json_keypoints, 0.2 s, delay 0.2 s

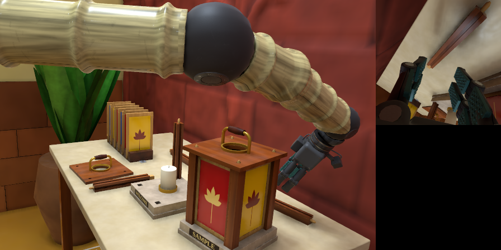R 930 -311 874, -7 55 -83, -86 -45 -23, 52. Base. Camera 223 -915 1233, 50 83 -24, 86 -51 5
{"arm": {"points": [938.4, -377.0, 974.0, 961.4, -294.6, 882.3, 899.0, -327.4, 865.8]}, "base": [0.0, 0.0, 0.000]}

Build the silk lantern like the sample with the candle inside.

{"arm": {"points": [954.9, -400.7, 954.3, 978.8, -327.0, 855.8, 908.9, -345.4, 851.6]}, "base": [0.1, 0.0, 0.000]}
